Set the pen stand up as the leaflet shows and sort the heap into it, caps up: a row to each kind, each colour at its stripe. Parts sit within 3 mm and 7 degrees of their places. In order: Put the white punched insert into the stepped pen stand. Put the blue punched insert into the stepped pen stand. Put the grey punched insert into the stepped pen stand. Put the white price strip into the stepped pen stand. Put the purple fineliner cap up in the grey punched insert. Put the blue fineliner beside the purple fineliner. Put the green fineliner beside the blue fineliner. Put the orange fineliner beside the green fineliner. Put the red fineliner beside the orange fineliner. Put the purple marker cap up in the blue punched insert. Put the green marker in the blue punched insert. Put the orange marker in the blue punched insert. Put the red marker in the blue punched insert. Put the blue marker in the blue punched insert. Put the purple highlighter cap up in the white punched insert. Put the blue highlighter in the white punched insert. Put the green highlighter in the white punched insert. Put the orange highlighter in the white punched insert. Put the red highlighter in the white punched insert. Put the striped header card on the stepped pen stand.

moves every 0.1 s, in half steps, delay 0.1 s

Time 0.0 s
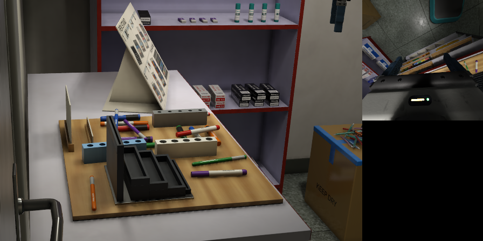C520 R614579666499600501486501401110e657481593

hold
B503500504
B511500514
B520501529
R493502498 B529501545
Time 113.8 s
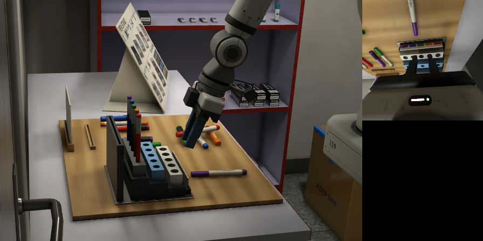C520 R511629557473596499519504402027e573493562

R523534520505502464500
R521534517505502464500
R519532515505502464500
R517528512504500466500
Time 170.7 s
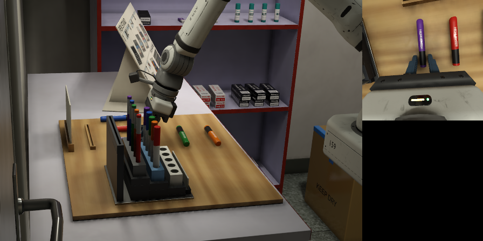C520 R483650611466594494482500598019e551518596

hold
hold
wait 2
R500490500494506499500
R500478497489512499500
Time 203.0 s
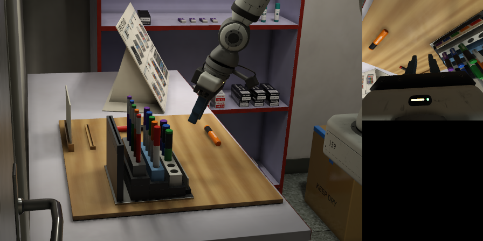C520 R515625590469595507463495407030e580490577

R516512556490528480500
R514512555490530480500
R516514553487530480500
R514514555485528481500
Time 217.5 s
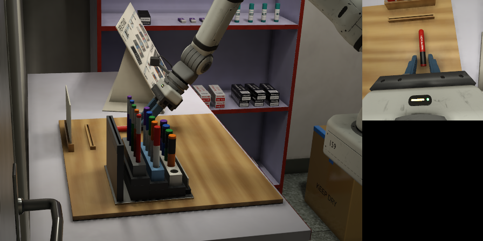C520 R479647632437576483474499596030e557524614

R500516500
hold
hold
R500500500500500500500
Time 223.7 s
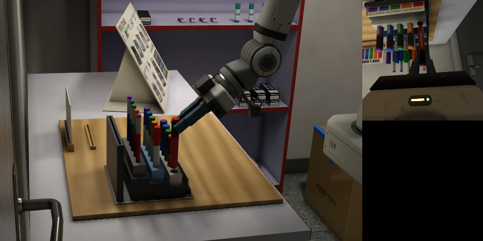C520 R503612541425563481524500403016e581489558

R502508499
R503514500
R501520502
R500524500
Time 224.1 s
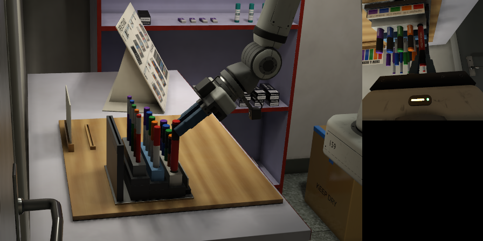C520 R503614541425563481524500403016e580489558

R500534500
R500540500
R500538500
R500530500502500499510
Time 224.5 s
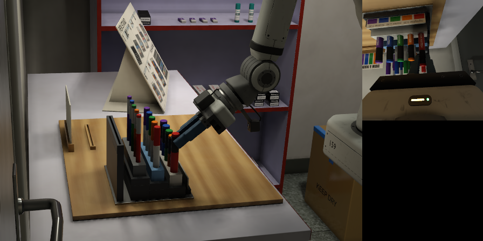C520 R503622541425563482524500403016e570495556

R500516500502500499505
R500506500500500500500
hold
hold
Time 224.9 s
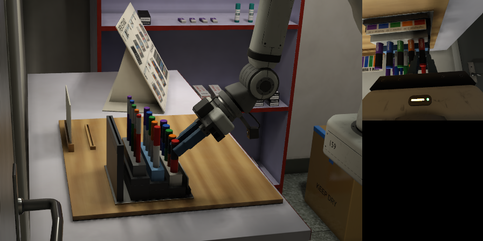C520 R503625541425564482524500403021e568497556

hold
R515482506499502498500
R525466513496506495500
R519458521493514488500
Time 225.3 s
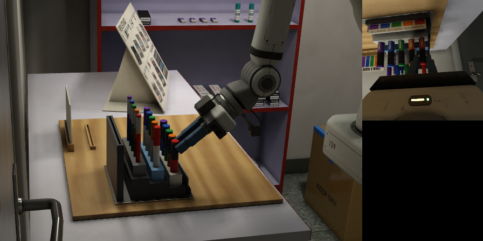C520 R505621543426565483522499402021e573494557

R500458530490522480496
R484458538489528479500
R473458544490530480500
R461460548490530480500
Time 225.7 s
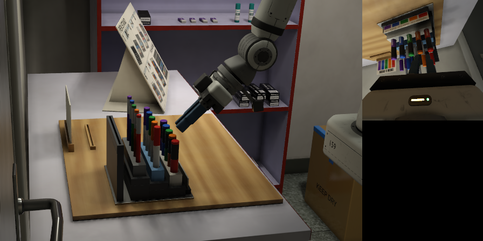C520 R504613549432573489505490401017e583488560

R451464551488532481500
R445464553489532483500
R442464555489532483500
R437466559489532486500
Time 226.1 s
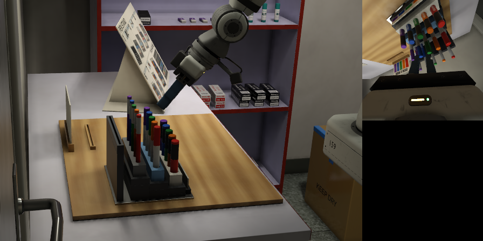C520 R492604562443582498476482405017e586486565

R432470560489532486500
R429472562489534483500
R426474562489534483500
R425480560489532486500
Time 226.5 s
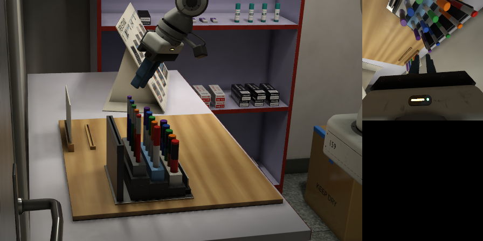C520 R476598575454589504451478416017e578490569

R424484559489532486500
R424488559491532485500
R424492559489532483500
R426498557489530483500
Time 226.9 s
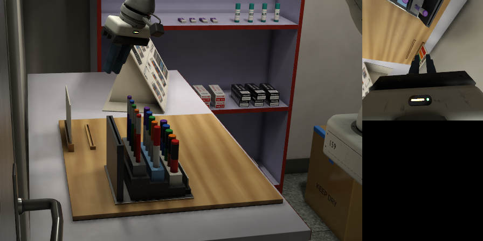C520 R460595588466594506429479432017e563501574

R428506553489530483500
R429514549491532485500
R434524546491532485500
R443534541489530483500
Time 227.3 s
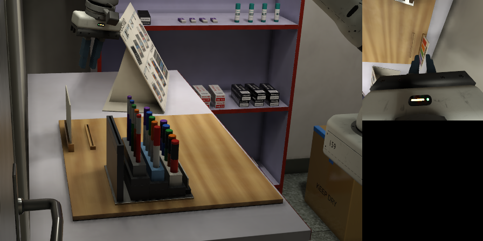C520 R445598599481598504413485453017e545520581

R451544535489528483500
R462556527492526486500
R472562519494522489500
R485556509497514492500
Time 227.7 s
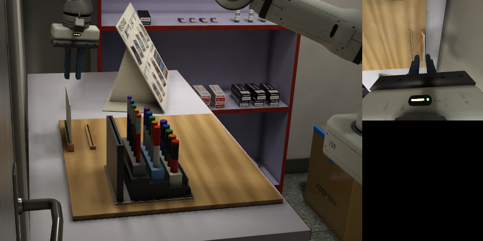C520 R436609606493600500404493472017e532551586

R494546502498508494500
R498524501
hold
R500500500
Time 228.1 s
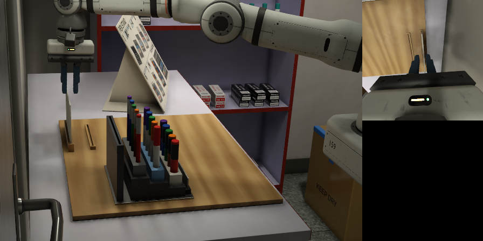C520 R436616606496600499403495475017e529562587

hold
hold
R498518501
R500536500
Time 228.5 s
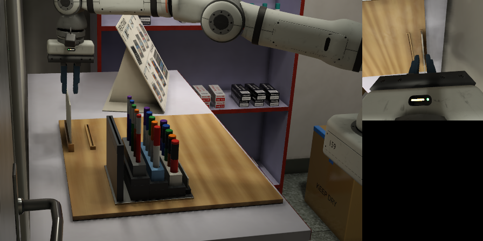C520 R435617606495600499403495475017e529562587

R500540500
R500528500500500500484
R500518500
hold
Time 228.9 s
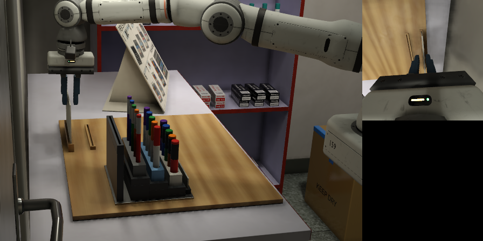C520 R435624606496600499403495475010e529564587

hold
hold
hold
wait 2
R501480502
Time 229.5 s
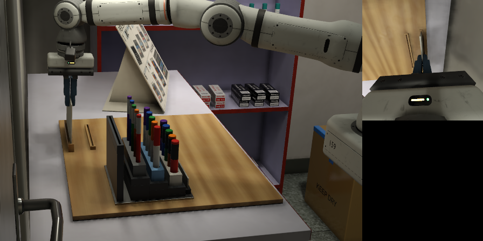C520 R435625606496600499403496475002e529564587

R502460499501500502500
R507442492501500504500
R515436481499500506500
R528436461499500508500
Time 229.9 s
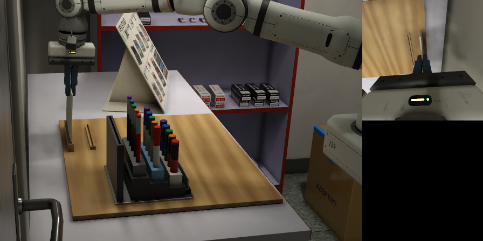C520 R437614604493600499403493475002e532549586

R540442441499500508500
R549446429500500507500
R552452427499500506500
R552456427499500506500
